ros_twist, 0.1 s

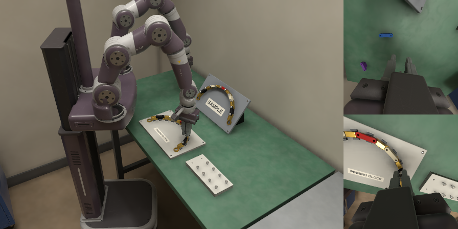R 378 -151 920, 0 0 -100, 86 -50 0, 10. L 392 286 955, 0 0 -100, -80 -60 0, 26. Base. Camera 267 -1169 1753, 4 81 -59, 100 -4 1

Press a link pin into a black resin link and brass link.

right_twist: {linear: {x: 0.000, y: -0.004, z: -0.019}, angular: {x: 0.00, y: 0.00, z: 0.00}}
right_gripper: {position: 0.000}
left_twist: {linear: {x: 0.000, y: 0.000, z: 0.000}, angular: {x: 0.00, y: 0.00, z: 0.00}}
left_gripper: {position: 0.026}
cmd_vel: {linear: {x: 0.000, y: 0.000}, angular: {z: 0.00}}
